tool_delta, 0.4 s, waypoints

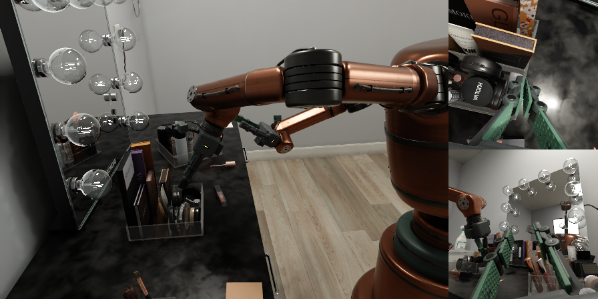R 40 449 1212, -67 -57 -48, -41 -25 88, 40. L -148 511 890, -50 87 -3, -5 1 100, 2. Camera 564, -2 42 91, 100 5 0

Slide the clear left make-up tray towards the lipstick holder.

L499551499499500501498
